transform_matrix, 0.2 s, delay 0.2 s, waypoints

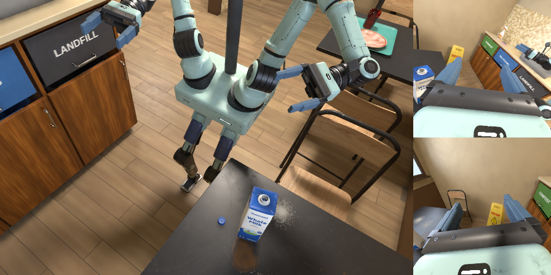R 343 -161 475, 97 22 -7, 23 -97 13, 94. L 187 318 430, 78 -62 -10, -57 -77 30, 88. Camera 744 417 859, -55 -32 -77, -56 83 6
right matrix: 0.040 0.228 0.973 0.343 0.141 -0.965 0.221 -0.161 0.989 0.129 -0.071 0.475; gripper: 0.094
left matrix: 0.267 -0.567 0.780 0.187 0.180 -0.766 -0.618 0.318 0.947 0.305 -0.102 0.430; gripper: 0.088

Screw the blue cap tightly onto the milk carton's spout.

right matrix: 0.040 0.228 0.973 0.344 0.141 -0.965 0.221 -0.161 0.989 0.129 -0.071 0.475
left matrix: 0.333 -0.617 0.713 0.243 -0.138 -0.780 -0.611 0.301 0.933 0.105 -0.345 0.368; gripper: 0.079
